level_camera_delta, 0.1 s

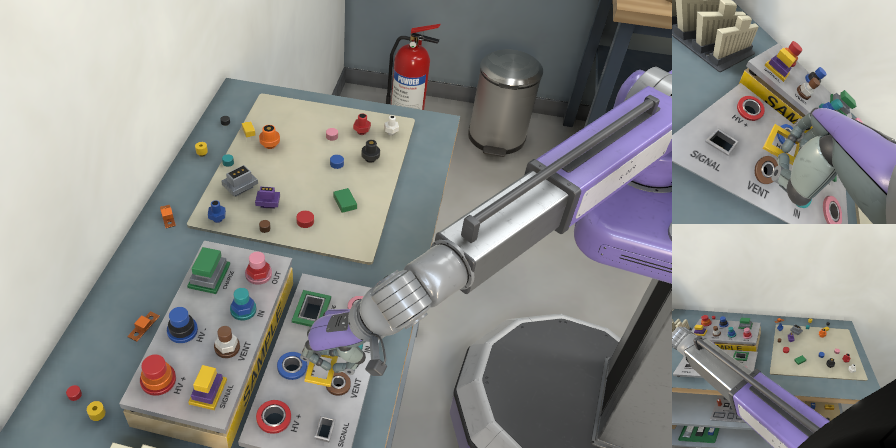R 3 1005 631, 7 100 -1, -95 7 30, 0, tips 18 38 104, 20 55 103, 7 33 76, -8 29 69, -17 31 61. Base. Camera 1086, 1 72 69, 100 -1 0

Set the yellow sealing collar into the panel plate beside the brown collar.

R503510453499497500501t500502498i500497498m500500500r500500500l500500500 B500500500
